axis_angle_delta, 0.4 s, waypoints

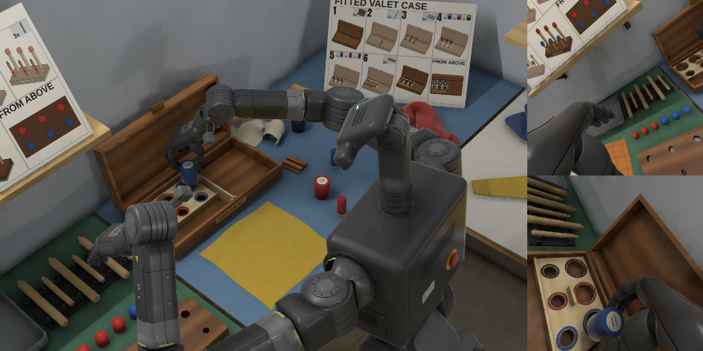R 659 -74 112, -1 -1 -100, 86 51 -1, 36, tips 15 20 124, 24 71 126, 6 71 126, -10 43 56, -22 42 51. L 381 388 356, 0 0 -100, -100 0 0, 96, tips 15 12 123, 21 -106 124, 4 -106 125, -13 -107 122, -28 -104 102. Base. Camera -424 986 1496, 45 -57 -69, -81 -58 -5

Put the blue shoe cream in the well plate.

right position: 1.5 0.4 -2.2; rotation: 0.17 -0.98 -0.11 0.5; gripper: 2.1; thumb: 0.0 1.4 -0.3; index: -0.1 -0.7 -0.1; middle: 0.0 -0.8 -0.2; ring: 0.0 0.0 0.0; little: 0.0 0.0 0.0
left position: 0.0 0.0 0.0; rotation: 0.36 -0.87 -0.34 0.1
base: 0.0 0.0 0.0
